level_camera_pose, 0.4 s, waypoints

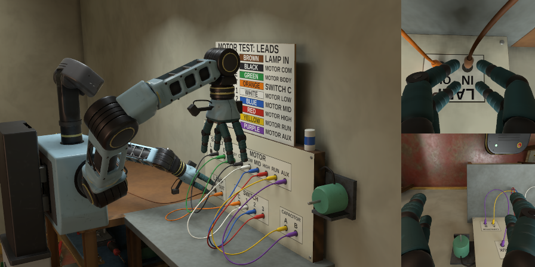R 47 308 1248, 0 100 0, -47 0 88, 112, tips 19 -66 131, 19 66 131, -19 66 131, -19 -66 131. L 7 604 1913, 70 60 39, -49 0 87, 22, tips 18 19 131, 19 -19 131, -19 -19 131, -19 19 131. Base. Camera 691, -1 20 98, 100 3 0
R512577562500600500453500588112t500500500i500500500m500500500r500500500 L502651728570560539451500587022t500500500i500500500m500500500r500500500 B500500500

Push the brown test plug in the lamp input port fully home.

L499652726582538542454500589021
